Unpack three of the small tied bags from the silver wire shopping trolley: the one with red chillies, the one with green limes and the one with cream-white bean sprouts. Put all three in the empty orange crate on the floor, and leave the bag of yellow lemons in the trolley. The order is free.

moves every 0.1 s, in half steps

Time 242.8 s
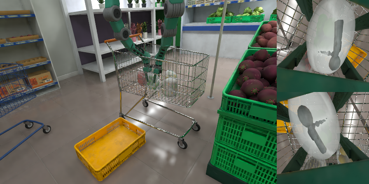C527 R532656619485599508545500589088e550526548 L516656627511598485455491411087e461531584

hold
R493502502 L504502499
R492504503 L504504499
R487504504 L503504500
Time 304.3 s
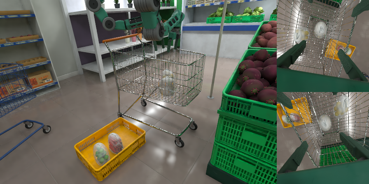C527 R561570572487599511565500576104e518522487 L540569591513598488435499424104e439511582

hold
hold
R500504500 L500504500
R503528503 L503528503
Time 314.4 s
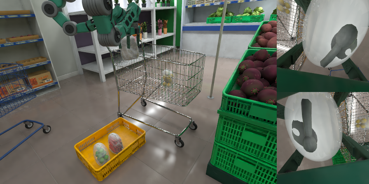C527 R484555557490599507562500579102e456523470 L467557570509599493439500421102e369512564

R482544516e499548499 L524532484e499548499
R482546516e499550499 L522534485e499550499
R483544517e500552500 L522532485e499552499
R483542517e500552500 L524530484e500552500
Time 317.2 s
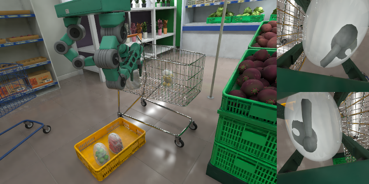C527 R484622557490599507562500579102e456588469 L467623570509599493439500420102e369578564

R482534516e500546500 L522522485e500544500
R483534517e500544500 L524522484e500544500
R483534517e500544500 L524522484e500544500
R483534517e500544500 L524522484e500544500
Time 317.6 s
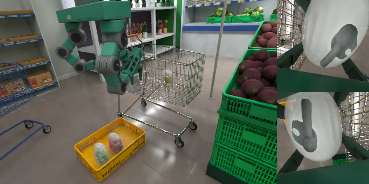C527 R483630557490599507562500579102e456596469 L467632570509599493439500420102e369586564

R483534517e500544500 L524522484e500544500
R483534517e500544500 L524522484e500544500
R483534517e500544500 L524522484e500544500
R483530517e499542501 L524518484e500544500
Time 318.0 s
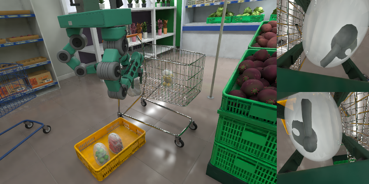C527 R483639557490599507562500579102e456605469 L467640570509599493439500420102e369595564

R483522517e500538503 L524510484e501540499
R483514517e500532503 L524502484e503532500
R483506517e500522503 L524496484e500522500
R483500517e500512500 Le500512500
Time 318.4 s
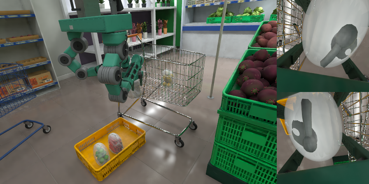C527 R483643557490599507562500579102e456611470 L467644570509599493439499420102e369601564

hold
hold
R483494517 L524482484
R479506516 L521494484
R476522516 L517510483
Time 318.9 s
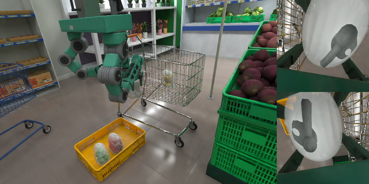C527 R483644557490599507562500579102e456612470 L467645570509599493439500420102e369602564

R471540513 L511528480
R466554512 L507542479
R463566509 L505554477491504489500
R461574509509502508500 L502564477
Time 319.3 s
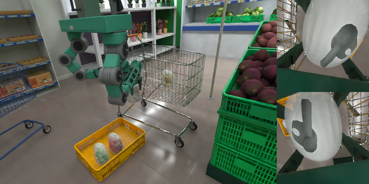C527 R480655556490599507562500579102e455614465 L464657569509599493439499421102e365604564

R458582509 L502570477493506487500
R456586511510502510500 L500574477493506487500
R455588509509504511500 L498576476491506489500
R455586509509504511500 L498574476490508487500
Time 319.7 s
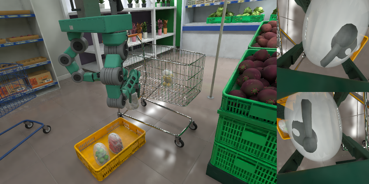C527 R475674554490599507564500577102e455616459 L458675568508599493437499422102e359607564

R456586511509506508500 L500576477491508486500
R458586512509506508500 L501576479493508487500
R458586512509506508500 L502576477491508489500
R459586513509506508500 L504576479491510489500
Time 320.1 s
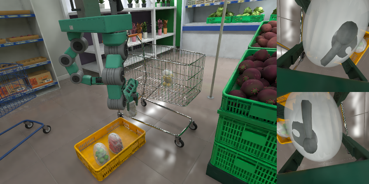C527 R469693552490599508567501574102e456616455 L453695566508599492434499425102e356610563

R461584515510506507500 L505576480493508487500
R462584516510504507500 L505576480493508487500
R464584518510504507500 L507578479
R468584519 L508576480491506489500
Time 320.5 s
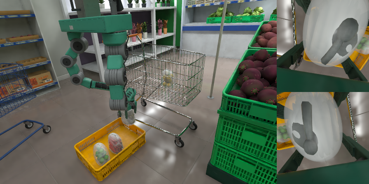C527 R463713549491599508570501572102e458618456 L448714564508599491431499427102e356613564

R471584522510502507500 L511578483
R472584523 L512578484
R474584524 L515580484
R476584527 L515580484
